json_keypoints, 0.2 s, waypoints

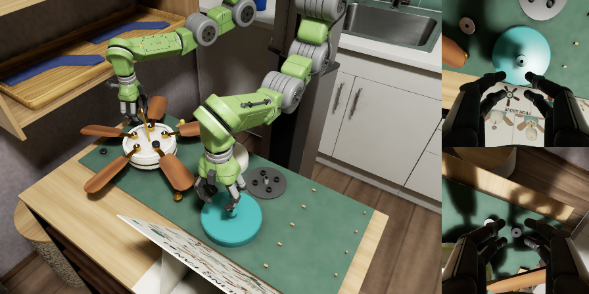R 521 -195 55, -1 0 -100, -76 -65 1, 31, tips 19 -24 146, 18 23 147, -18 24 146, -18 -23 147. L 534 348 139, 0 0 -100, -50 87 0, 31, tips 19 23 146, 18 -24 147, -18 -23 146, -18 24 147. Base. Camera 812 760 786, -41 -59 -69, -81 59 -3
{"right": {"points": [521.8, -194.8, 174.5, 540.6, -178.9, 54.4, 501.7, -211.9, 54.7], "thumb": [18.7, -23.8, 146.4], "index": [18.4, 23.2, 146.9], "middle": [-18.4, 23.5, 146.4], "ring": [-18.4, -23.1, 146.5]}, "left": {"points": [534.3, 347.8, 258.9, 521.8, 370.1, 139.0, 547.2, 326.0, 138.9], "thumb": [18.8, 23.4, 146.2], "index": [18.4, -23.5, 147.0], "middle": [-18.4, -23.1, 146.0], "ring": [-18.4, 23.8, 147.0]}, "base": [0.0, 0.0, 0.000]}

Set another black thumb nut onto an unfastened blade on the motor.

{"right": {"points": [520.9, -195.2, 170.2, 540.5, -179.2, 50.2, 501.9, -212.7, 50.3], "index": [18.4, 23.0, 146.8], "middle": [-18.4, 23.9, 146.4], "ring": [-18.4, -23.2, 146.5]}, "left": {"points": [534.3, 347.7, 258.9, 521.7, 370.3, 139.0, 547.3, 325.9, 138.9], "index": [18.4, -23.4, 147.0], "middle": [-18.4, -23.4, 146.1], "ring": [-18.4, 23.6, 146.2]}, "base": [-0.2, 0.1, 0.000]}
